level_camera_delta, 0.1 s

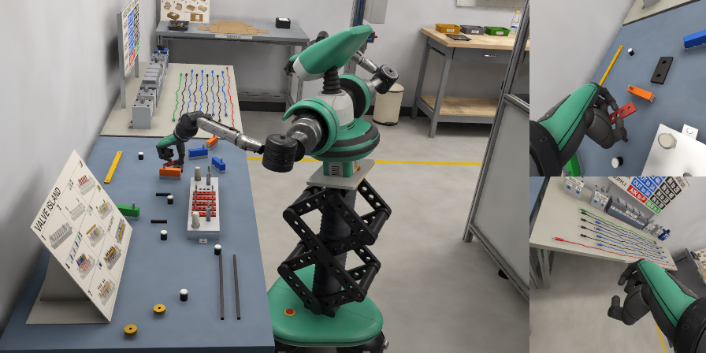R 185 673 2448, -1 100 -1, -90 0 44, 12, tips 17 27 106, 17 66 108, 6 43 74, -10 40 66, -21 40 59. L -268 803 1707, 1 100 0, 85 -1 -53, 7, tips 18 -31 107, 18 -61 108, 6 -45 63, -10 -43 56, -22 -41 51. Base. Camera 897, 3 44 90, 100 -7 0

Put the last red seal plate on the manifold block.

R500500500500500500501t500500500i500500500m500500500r500499500l500500500 L525493482500526498493t500494498i501507496m500500500r500500500l500500500 B500500500
